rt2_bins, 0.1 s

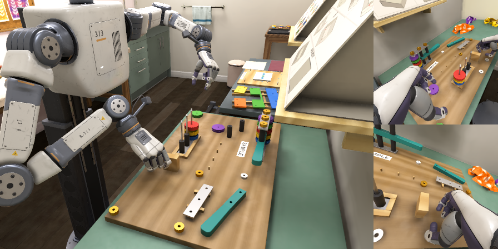R 344 -120 51, 7 21 -97, 94 -33 -1, 16, tips 17 25 106, 17 69 108, 6 44 74, -10 40 66, -21 39 59. L 354 265 193, -21 -37 -91, -87 50 0, 41, tips 15 -9 124, 15 -85 126, 6 -43 74, -10 -40 66, -21 -39 60. Base. Camera 687 -747 567, -32 83 -46, 93 36 -1

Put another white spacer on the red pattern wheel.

0 122 129 125 128 129 126 212 128 128 128 128 128 128 128 128 128 128 128 128 128 128 128 128 128 128 128 128 128 147 128 128 128 128 128 128 128 128 128 128 128 128 128 128 128 128 128 128
